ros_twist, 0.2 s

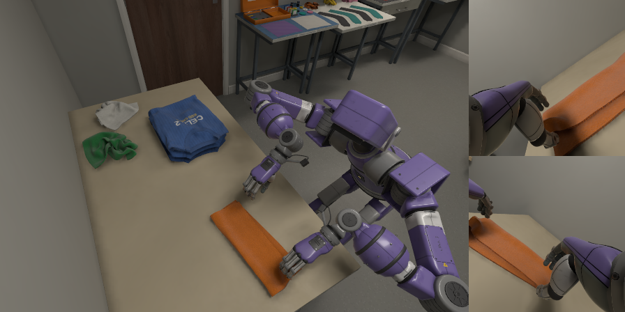R 510 -81 902, 25 4 -97, 95 17 26, 41, tips 15 19 124, 21 75 126, 4 75 125, -13 75 122. L 540 172 854, 43 2 -90, -90 -5 -43, 57, tips 15 -11 124, 21 -83 125, 4 -83 125, -12 -84 122. Base. Camera 868 369 1697, -34 -59 -73, -88 48 2

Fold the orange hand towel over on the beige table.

right_twist: {linear: {x: 0.000, y: 0.000, z: 0.000}, angular: {x: 0.00, y: 0.00, z: 0.00}}
right_gripper: {position: 0.041}
right_thumb: {thumb_x: 0.000, thumb_y: 0.000, thumb_z: 0.000}
right_index: {index_x: 0.000, index_y: 0.000, index_z: 0.000}
right_middle: {middle_x: 0.000, middle_y: 0.000, middle_z: 0.000}
right_ring: {ring_x: 0.000, ring_y: 0.000, ring_z: 0.000}
left_twist: {linear: {x: -0.001, y: -0.001, z: -0.002}, angular: {x: 0.00, y: 0.00, z: 0.00}}
left_gripper: {position: 0.062}
left_thumb: {thumb_x: 0.000, thumb_y: 0.000, thumb_z: 0.000}
left_index: {index_x: 0.000, index_y: 0.000, index_z: 0.000}
left_middle: {middle_x: 0.000, middle_y: 0.000, middle_z: 0.000}
left_ring: {ring_x: 0.000, ring_y: 0.000, ring_z: 0.000}
cmd_vel: {linear: {x: 0.000, y: 0.000}, angular: {z: 0.00}}
